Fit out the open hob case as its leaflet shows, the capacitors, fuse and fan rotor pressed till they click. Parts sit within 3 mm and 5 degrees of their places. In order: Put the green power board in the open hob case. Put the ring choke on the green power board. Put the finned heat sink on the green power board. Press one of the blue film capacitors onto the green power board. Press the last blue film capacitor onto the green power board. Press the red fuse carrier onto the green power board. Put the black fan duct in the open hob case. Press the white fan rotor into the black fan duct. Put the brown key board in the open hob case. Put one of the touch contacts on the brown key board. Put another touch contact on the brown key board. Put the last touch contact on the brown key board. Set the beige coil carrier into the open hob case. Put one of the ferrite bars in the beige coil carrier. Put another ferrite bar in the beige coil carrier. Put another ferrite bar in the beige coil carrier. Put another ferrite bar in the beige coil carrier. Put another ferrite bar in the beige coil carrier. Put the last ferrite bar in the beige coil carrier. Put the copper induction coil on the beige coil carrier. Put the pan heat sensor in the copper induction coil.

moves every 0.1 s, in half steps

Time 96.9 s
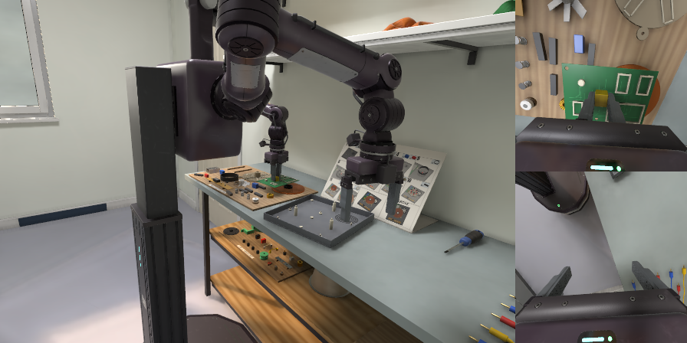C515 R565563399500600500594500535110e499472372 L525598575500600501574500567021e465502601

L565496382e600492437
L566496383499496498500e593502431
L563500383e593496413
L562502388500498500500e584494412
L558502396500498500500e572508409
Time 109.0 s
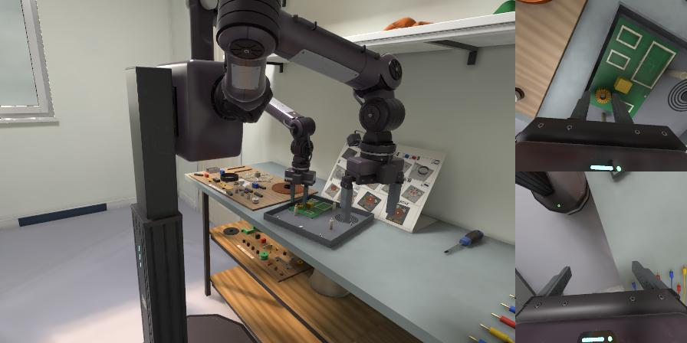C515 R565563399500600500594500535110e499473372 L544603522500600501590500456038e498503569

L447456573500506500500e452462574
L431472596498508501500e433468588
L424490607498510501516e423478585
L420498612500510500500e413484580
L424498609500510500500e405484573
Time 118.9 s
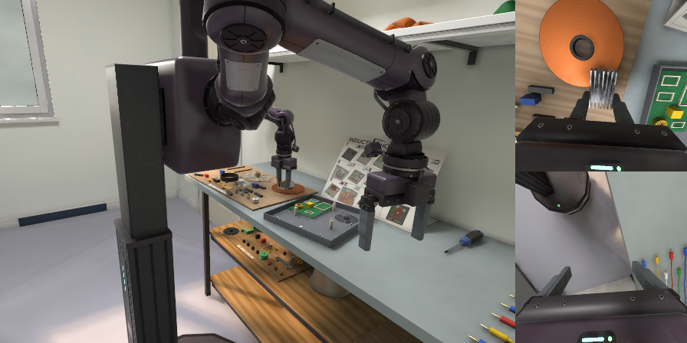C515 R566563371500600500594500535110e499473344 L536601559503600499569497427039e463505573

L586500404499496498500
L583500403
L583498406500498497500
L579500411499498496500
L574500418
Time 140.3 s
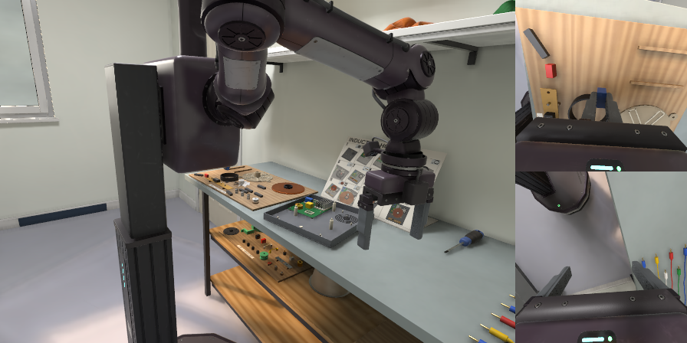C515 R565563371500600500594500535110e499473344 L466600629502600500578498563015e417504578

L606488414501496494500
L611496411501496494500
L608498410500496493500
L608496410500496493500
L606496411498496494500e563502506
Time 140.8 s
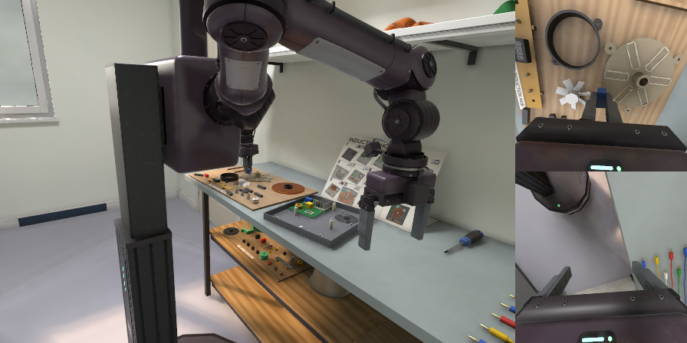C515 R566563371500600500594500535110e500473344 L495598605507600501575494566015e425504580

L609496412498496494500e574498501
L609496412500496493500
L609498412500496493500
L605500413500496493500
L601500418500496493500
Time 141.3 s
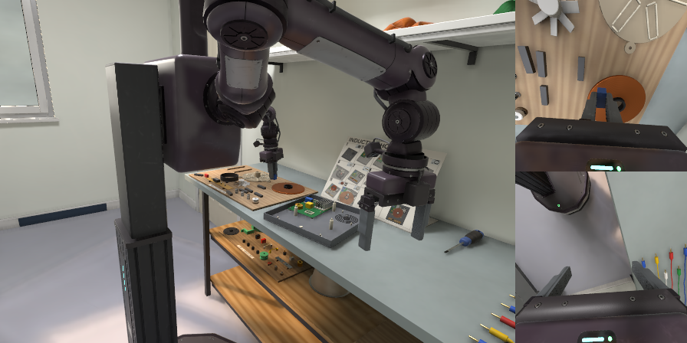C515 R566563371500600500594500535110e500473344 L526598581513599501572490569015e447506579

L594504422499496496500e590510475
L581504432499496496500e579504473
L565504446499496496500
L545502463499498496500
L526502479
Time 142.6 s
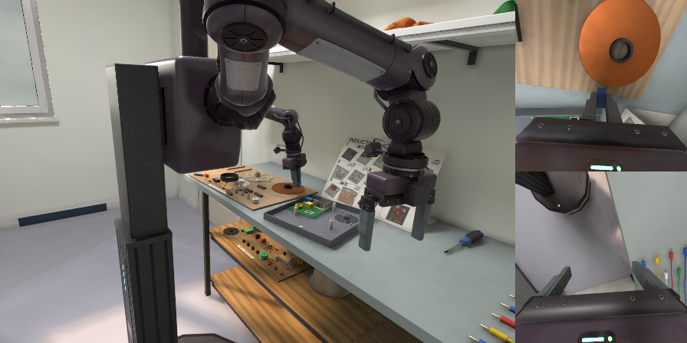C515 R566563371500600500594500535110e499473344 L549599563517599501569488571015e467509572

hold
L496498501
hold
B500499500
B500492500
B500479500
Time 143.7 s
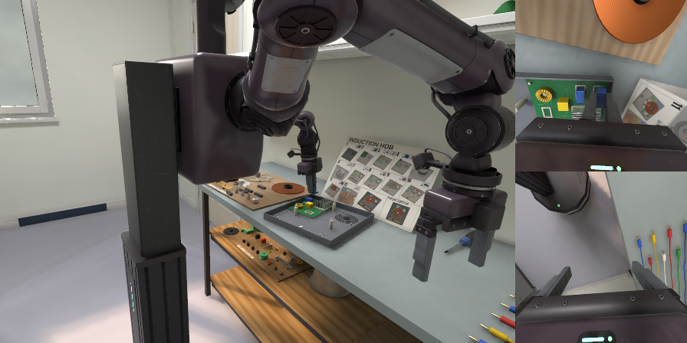C515 R580564351500600500594500535110e513473325 L562599544516599502569487571015e480509553

B501478501
B500492501
hold
hold
hold
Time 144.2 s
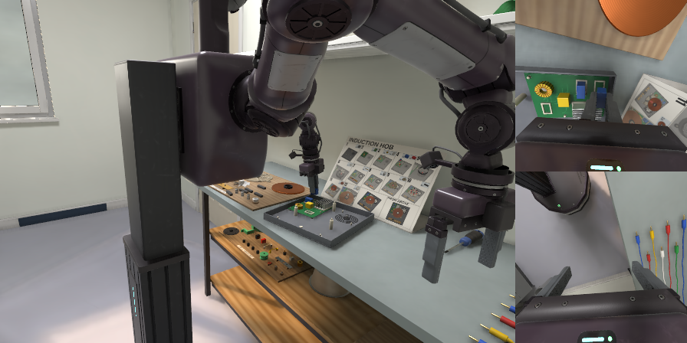C515 R582563348501600500594500535110e516473321 L564600541517599501569487572015e482509548

hold
hold
hold
hold
hold
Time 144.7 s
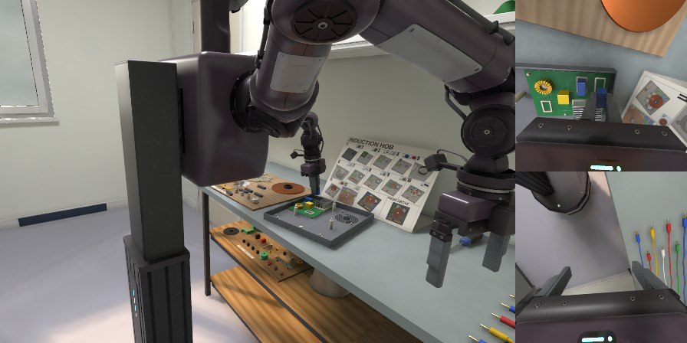C515 R583563347500600500594500535110e516473320 L565600540517599502569487571015e483509548

hold
L497508500
L497516500
L497518502
L495514503
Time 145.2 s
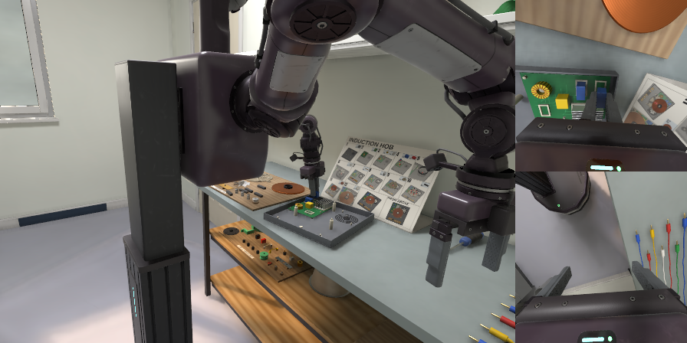C515 R583563347500600500594500535110e516473320 L564603540516599501569487571015e483510548

L495508503
hold
hold
hold
L499506498
L500514497
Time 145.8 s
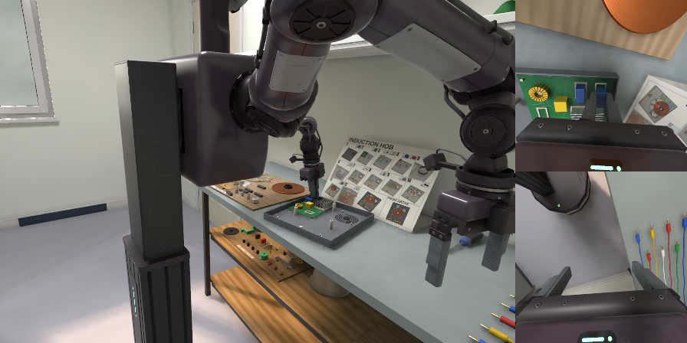C515 R583563347500600500594500535110e516473320 L564605540517599501569487571015e483511548

L499514498
L497506500
L494502499
L493500500498500501500
L494500502493500507500
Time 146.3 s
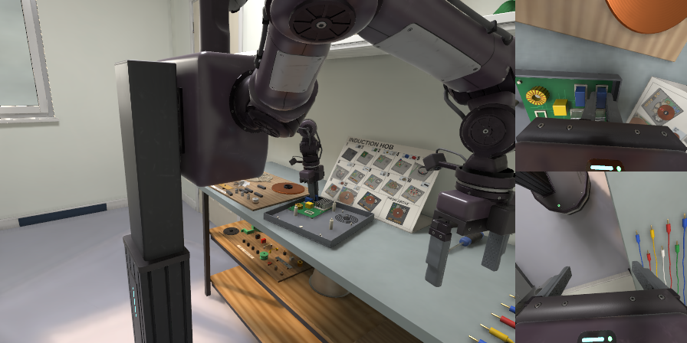C515 R583563347500600500594500535110e516473320 L564607540516599501569488571015e484512547

L495500503489500513500
L497502502493500515500
L497502502500500514500
L498500501505500514500
L500502500505500511500
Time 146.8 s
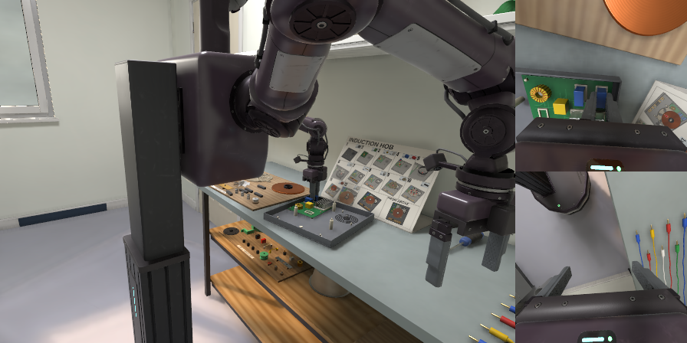C515 R583563347500600500594500535110e516473320 L564607541502600498570500572015e492512542

L499502498505500507500
L499502498
hold
hold
hold
L499508498
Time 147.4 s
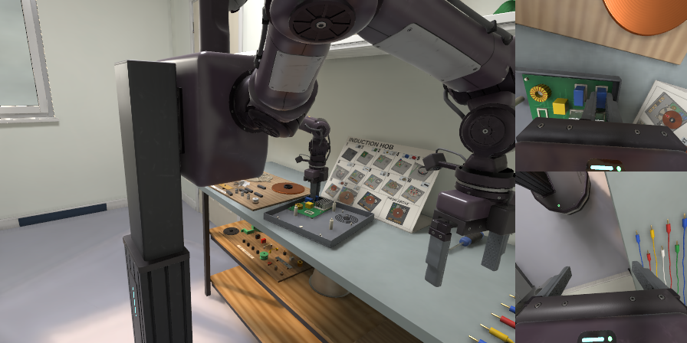C515 R583563347500600500594500535110e516473320 L564607541500600500570500572015e495512540

L499514498
L499522498
L499530498
L497532500
L497536500
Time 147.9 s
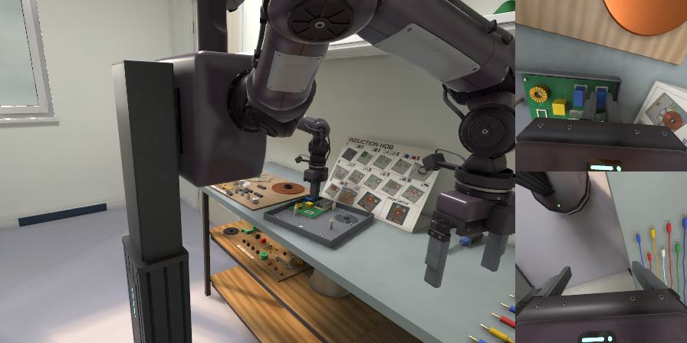C515 R582563347500600500594500535110e517473320 L564608541500600500569500572015e496512539

hold
L499532498
L499522498
L499510498
L499502498
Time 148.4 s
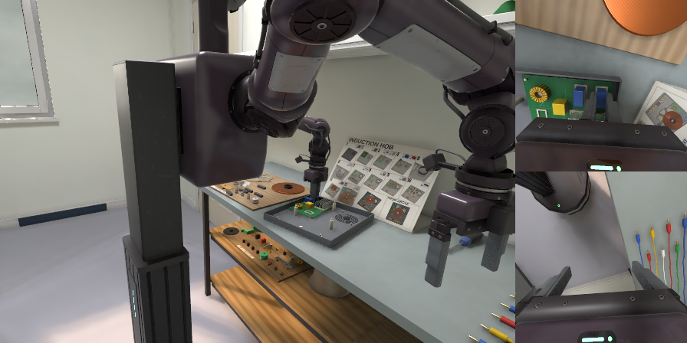C515 R583563347500600500594500535110e517473320 L564607541500600500570500572015e496512539

L499496498
L499494498
hold
L497494500
hold
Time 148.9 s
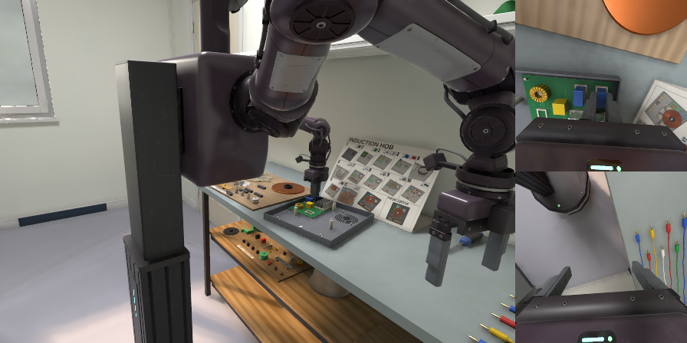C515 R583563347500600500594500535110e516473320 L564607541500600500570500572015e495512540

hold
L497500500
L497502500498500501510
L497500500500500500508
hold
hold
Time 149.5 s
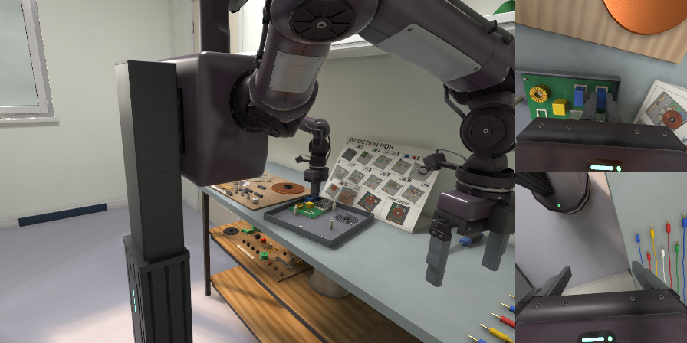C515 R583563347500600500594500535110e516473320 L564607541500600500570500572015e495512540

hold
hold
hold
hold
L496480501
L489462505e496468508
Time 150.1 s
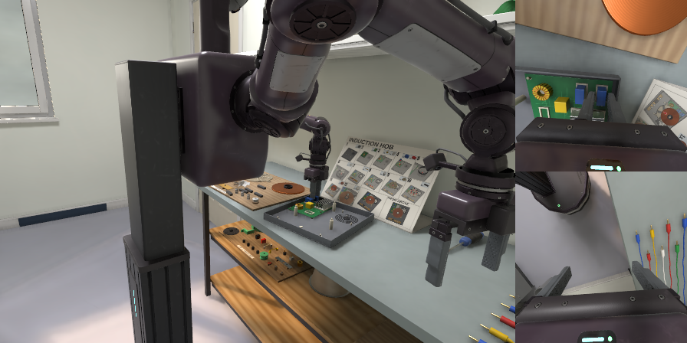C515 R583563347500600500594500535110e516473320 L564604541500600500570500572023e495511540

L457462526500502500500e465456527
L422474548500504500500
L398486563497504500500
L389494569497504500504
L388498570500504500500
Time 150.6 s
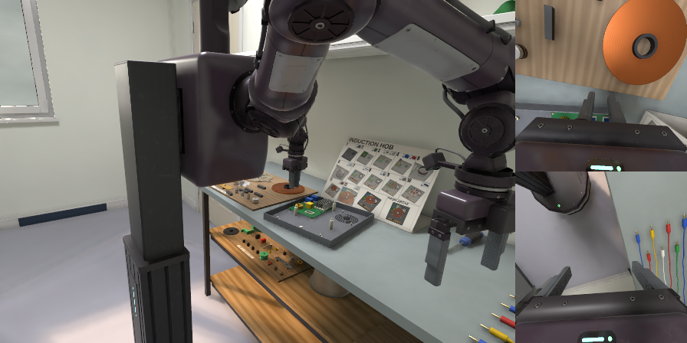C515 R582563348500600500594500535110e516473321 L541600555500600499572500569023e475504552

L391500568501506502500e408488526
L391500568e407488522
L389498569500504500500e405496511
L388500570500504500500e406496506
L388500570500506500500e417500498
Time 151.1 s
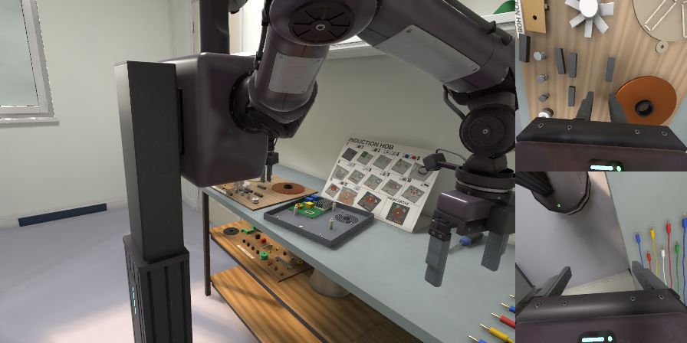C515 R583563347500600500594500535110e516474320 L511600574500600500575500566027e447502556

L389498569e419502494
L389498569500504500500e430498488
L389500569501504502500e437502488
L391498568501504502500e442504487
L389500569500506500500
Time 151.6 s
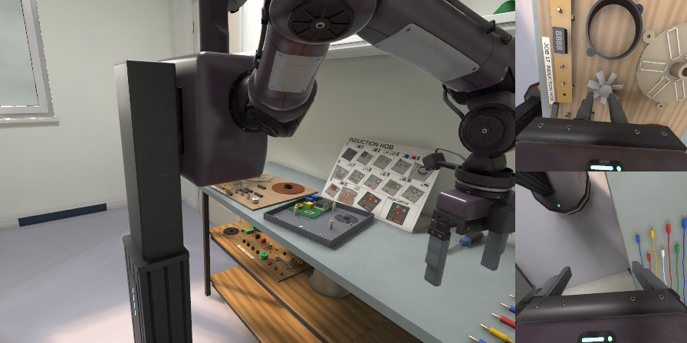C515 R582563348500600500594500535110e516473320 L484600592500600500578500563027e427503553

L389500569
L388502567501504502500
L391502568501506502500
L396504564
L406506557502504499500
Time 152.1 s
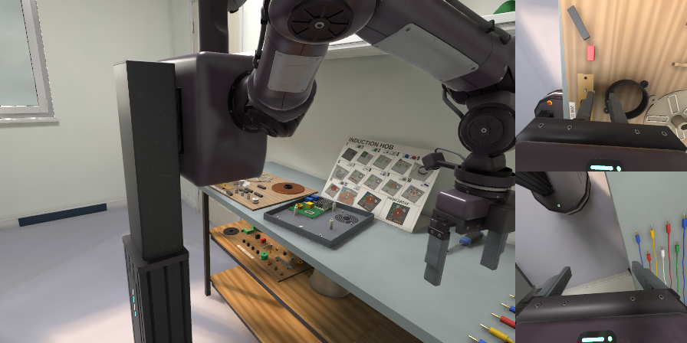C515 R582563348500600500594500535110e517473320 L454601611500600499580500559027e420504551

L422506548
L437504540501502502500
L455502527501502502500
L472500515
L486498508
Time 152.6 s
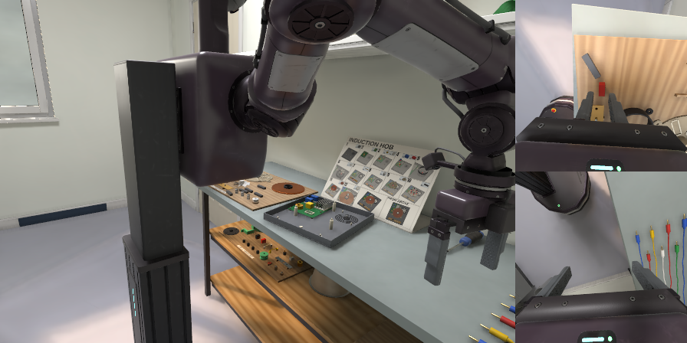C515 R582563348500600500594500535110e517473320 L438602621500600500582500558027e424506552

L496498501
hold
hold
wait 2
L502498496
hold
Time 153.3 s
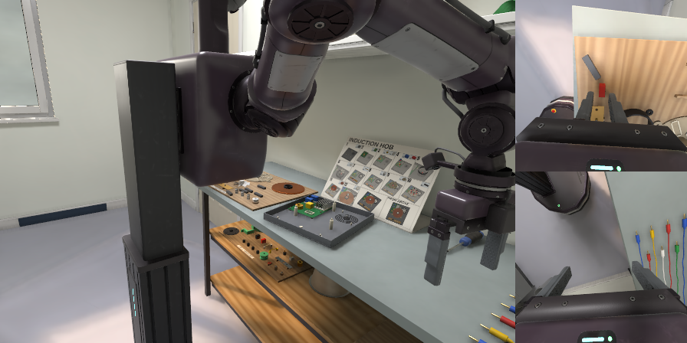C515 R582563348500600500594500535110e517473320 L438602621500600500582500558027e425506552

L502496496
L500496497
hold
hold
L498516501500494500500
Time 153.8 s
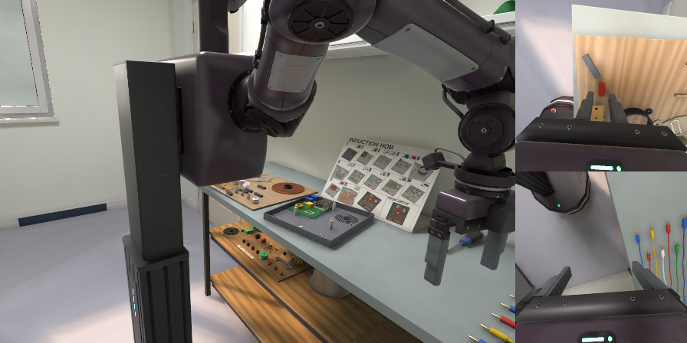C515 R582563348500600500594500535110e517473320 L438602621500600500581500558027e424506552

L497532502500490500500
L498534501500492500500
L500526500500496500500
L499514498
hold
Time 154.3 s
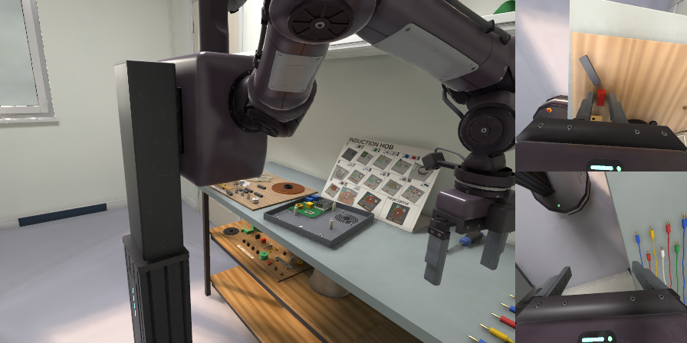C515 R582563348500600500594500535110e517473320 L438610621500600500578500562027e429509553

hold
L499498496500500500473
hold
L499498498
hold
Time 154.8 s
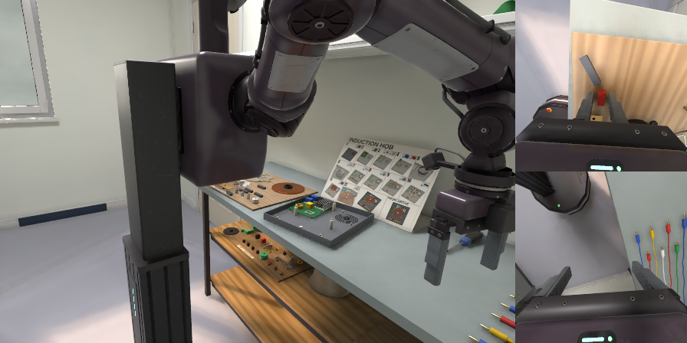C515 R582563348500600500594500535110e517473320 L438610621500600500578500562025e429509553

hold
hold
hold
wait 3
L502478496
L510460490
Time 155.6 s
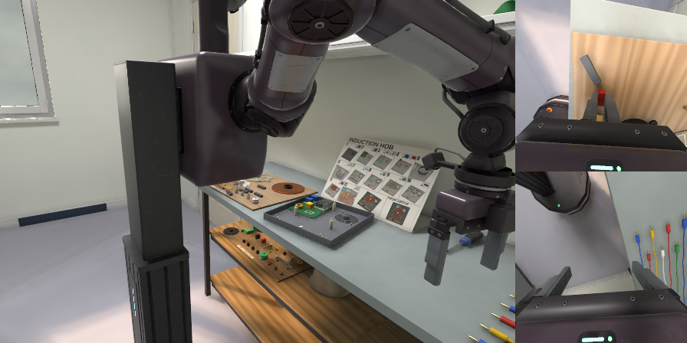C515 R582563348500600500594500535110e517473320 L438608621500600500578500562012e428508553

L538452471500498497500
L568456451
L592472437500498497500
L605490427499498496500
L609500425499498496500
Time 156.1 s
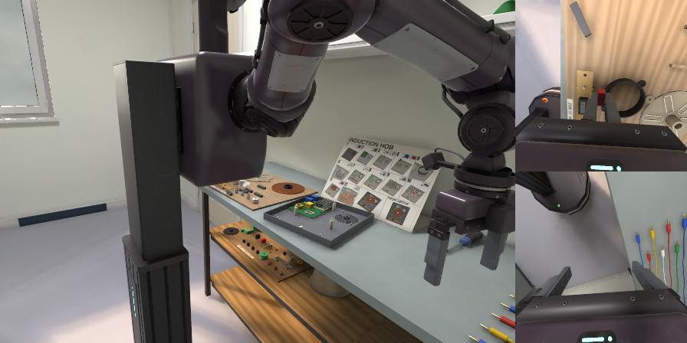C515 R582563348500600500594500535110e517473320 L458600608503600500577498563012e419505550

L609502425499496496500e508492504
L609500425498496494500e521492509
L608500423500498493500e526494509
L602500420499498496500
L600500416499496496500
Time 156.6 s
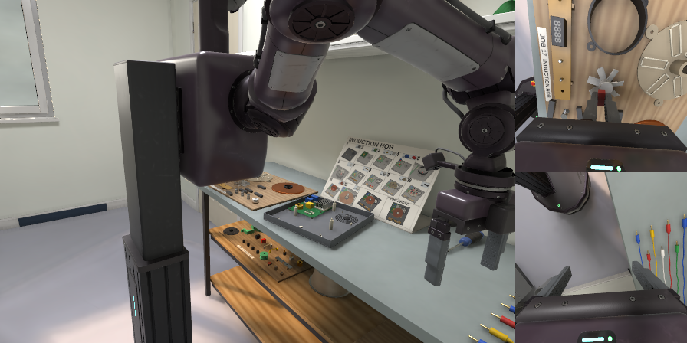C515 R582563348500600500594500535110e517473320 L488600588507600501575495566012e424504552

L598500413499496496500
L595500410501498494500
L592500408500498493500
L589500405498498494500e564498514
L585500403499498496500e571496511
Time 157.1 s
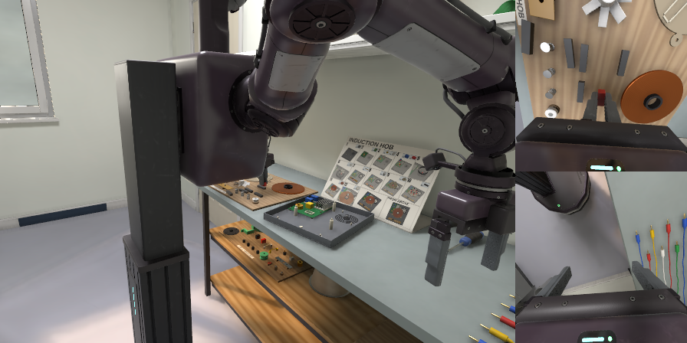C515 R583563348500600500594500535110e517473320 L511601566511599501573491568012e438504556

L584500401499496496500e577498509
L579502397499496496500
L577500394499498496500
L574502393499498496500
L573500396498496494500
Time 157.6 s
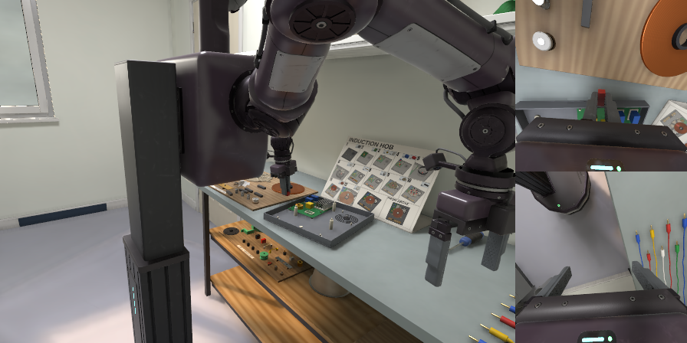C515 R583563347500600500594500535110e516473320 L536601535515599501571489570012e461506555

L569500400498496494500e588508479
L563500409499498496500e586508473
L553500423e577510470
L540502439500498497500e559506475
L525508463499498496500
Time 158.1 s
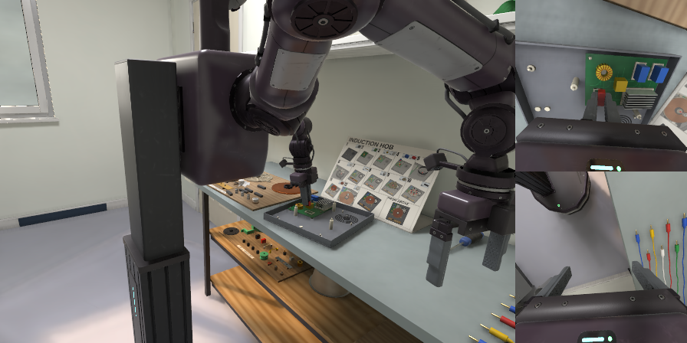C515 R583563347500600500594500535110e516473320 L553602511518598501569487571012e482508548

L509514481
L503508493
hold
L498500501
hold
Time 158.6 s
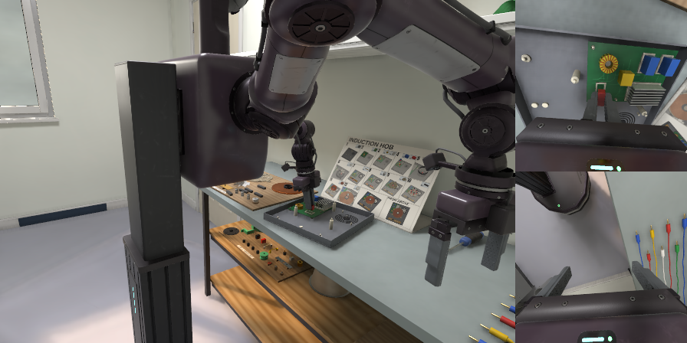C515 R583563347500600500594500535110e516474321 L555604509519598501568486572012e484510547

hold
hold
L494500502
L493500505
hold
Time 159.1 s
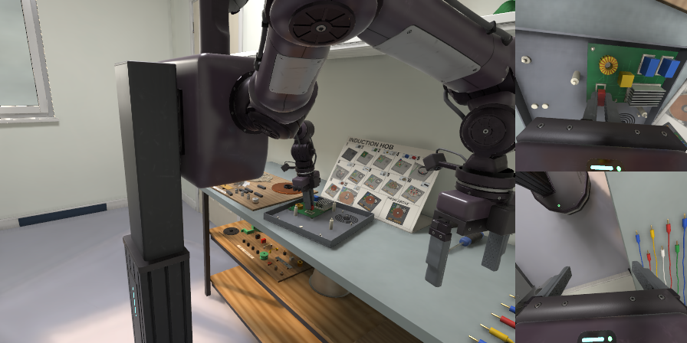C515 R583563347500600500594500535110e516474321 L554604509519598501568486572012e484510548

hold
hold
L499506498
L500512500
L498512501
L497508500
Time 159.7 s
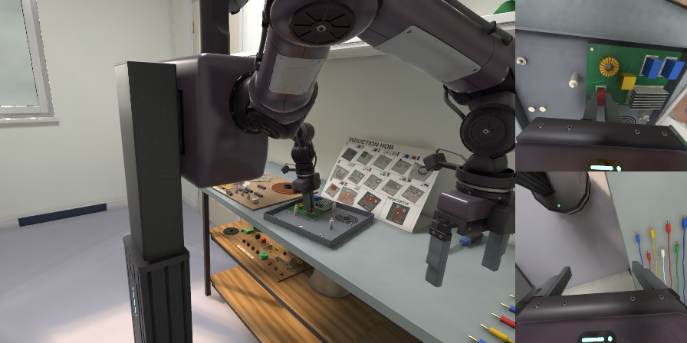C515 R583563347500600500594500535110e516474321 L555607509519598501568486572012e484511547

L494504499
L492500499
L492500503496502508500
L493500505490502514500
L497500502493500517500
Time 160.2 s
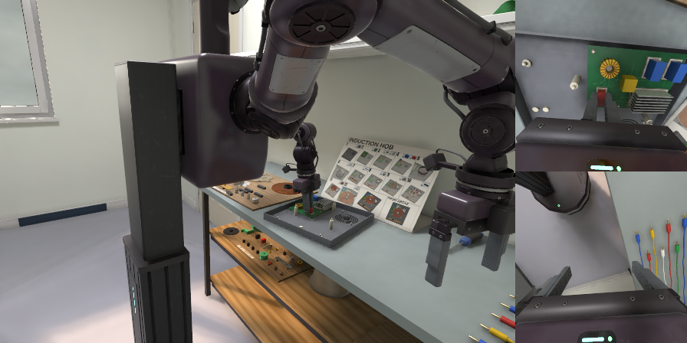C515 R583563347500600500594500535110e516474321 L554607510512599496570494571012e485511547

L498502501500500517500
L498502501504500517500
L498502501506500513500
L500500500506500508500
L500500500
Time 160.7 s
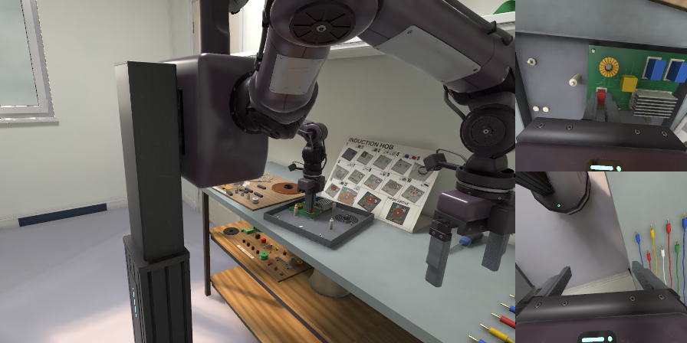C515 R583563347500600500594500535110e516474321 L554608509500600500570500571012e493511541

hold
hold
hold
L500508500
L500514500
L498522501
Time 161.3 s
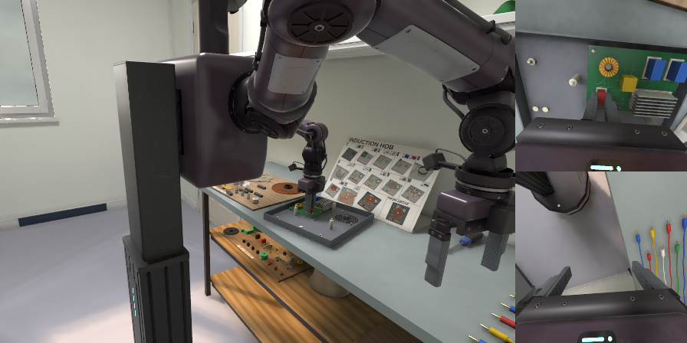C515 R582563347500600500594500535110e516474321 L554608510500600500570500571012e494511541

L498528501
L500530500
L500534500
hold
L498532501
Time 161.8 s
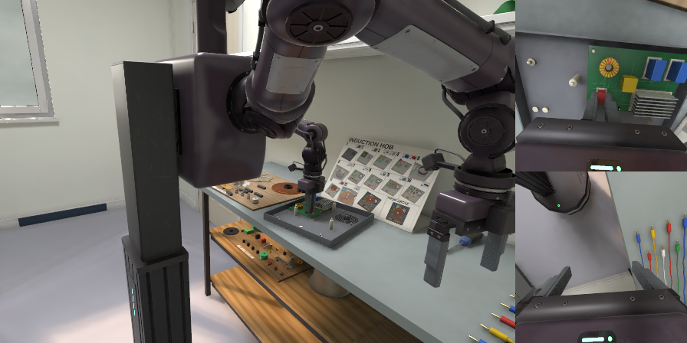C515 R582563347501600500594500535110e517474321 L554608510500600500570500571012e494511541

L498522501
L498510501
L500502500
L500496500
L497494500
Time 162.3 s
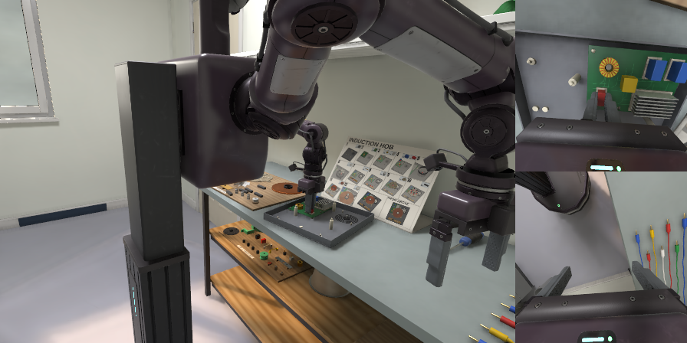C515 R583563348500600500594500535110e516474321 L554608510500600500570500571012e494511541

hold
hold
hold
L498500501
L498502501502500499510
L497502500502500499508
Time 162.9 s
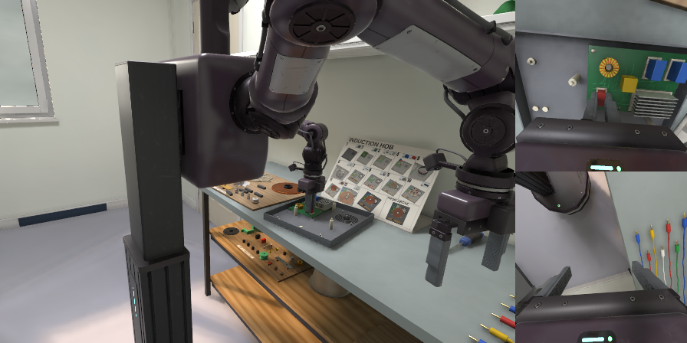C515 R583563347500600500594500535110e516474321 L554608510500600500570500571012e494511541

hold
hold
hold
hold
hold
hold
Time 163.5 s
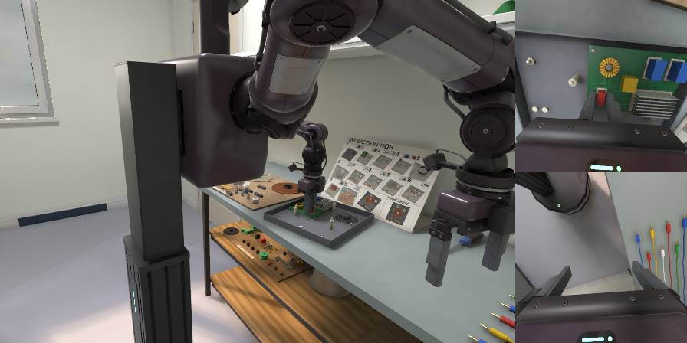C515 R583563347500600500594500535110e516474321 L554608509500600500570500571020e494511541

L495480503
L488462514e490474510
L466462542500502500500
L439472570
L423484592498504501500
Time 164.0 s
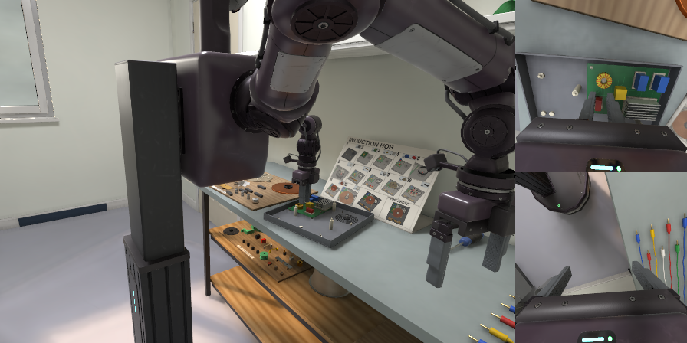C515 R583563347500600500594500535110e516473320 L550602515500600500571500571020e485506547

L417494601
L416498599500504500500e405486536
L416498599500504500540e405486526
L418498598500504500540e407494517
L416500599500504500540e408494512
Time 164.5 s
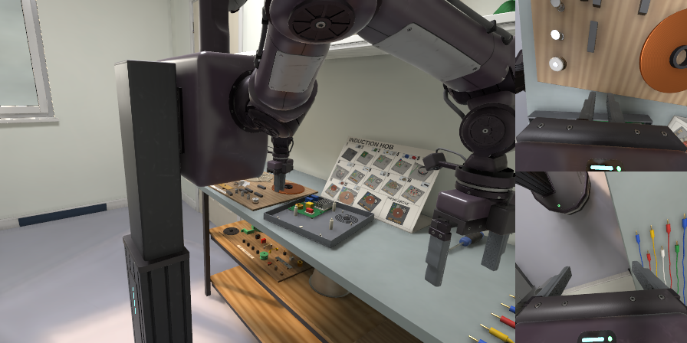C515 R583563347500600500594500535110e516473320 L525600545500600499573500568020e457503556

L415498602502502499540e416492503
L415498602502502499540
L415498602501504502540
L417498601501504502540
L419498600500504500540
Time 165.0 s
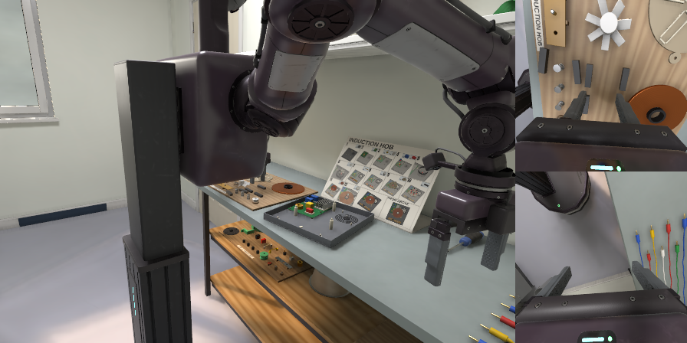C515 R582563348500600500594500535110e516473320 L502600573500600500575500566059e436503555

L416500599500504500540
L416502599501504502540
L418502598501504502531
L423504592e500498500
L430504584502502499500e508496501
